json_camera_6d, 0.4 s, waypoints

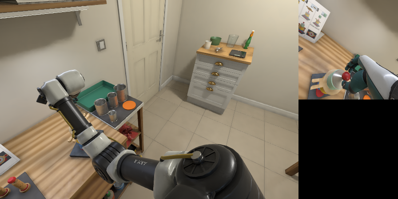R -370 54 635, 0 77 64, -81 -38 45, 33, tips 15 23 124, 24 71 125, 6 71 125, -10 41 65, -22 40 59. Base. Head -51 39. Camera 1510, 1 -77 -64
{"arm": {"position": [-0.370, 0.054, 0.635], "rotation": [-0.590, 0.513, -0.623, -0.807, -0.379, 0.452], "gripper": 0.033, "thumb": [0.015, 0.023, 0.124], "index": [0.024, 0.071, 0.125], "middle": [0.006, 0.071, 0.125], "ring": [-0.010, 0.041, 0.065], "little": [-0.022, 0.040, 0.059]}, "base": [0.000, 0.000, 0.000], "head": [-0.890, 0.682]}

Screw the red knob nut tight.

{"arm": {"position": [-0.370, 0.054, 0.635], "rotation": [0.191, 0.624, -0.757, -0.981, 0.116, -0.153], "gripper": 0.033, "thumb": [0.015, 0.023, 0.124], "index": [0.024, 0.070, 0.125], "middle": [0.006, 0.071, 0.126], "ring": [-0.010, 0.040, 0.066], "little": [-0.021, 0.039, 0.059]}, "base": [0.000, 0.000, 0.000], "head": [-0.889, 0.682]}
